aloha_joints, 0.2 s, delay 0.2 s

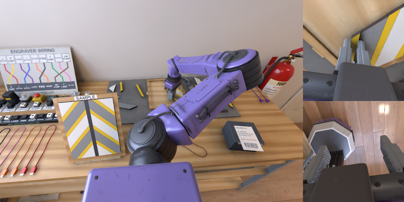R joints 169 -16 -18 130 40 -55 -19, 377 -312 146, 0 0 -100, 0 -100 0, 94. L joints 115 21 -74 101 90 -73 42, 216 664 39, 0 0 -100, 70 71 0, 12. Torso joints 635. Base. Head 86 45. Camera 56 81 594, 5 71 -71, 100 -7 0
[2.013, 0.365, -1.290, 1.764, 1.565, -1.280, 0.738, 0.12, 2.955, -0.273, -0.319, 2.268, 0.690, -0.962, -0.328, 1.00, 0.635, 0.000, 0.000, 0.000, 1.500, 0.785]

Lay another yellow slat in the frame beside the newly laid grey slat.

[2.010, 0.360, -1.279, 1.761, 1.564, -1.272, 0.747, 0.09, 2.955, -0.272, -0.319, 2.268, 0.690, -0.962, -0.328, 1.00, 0.635, 0.000, 0.000, 0.000, 1.500, 0.785]
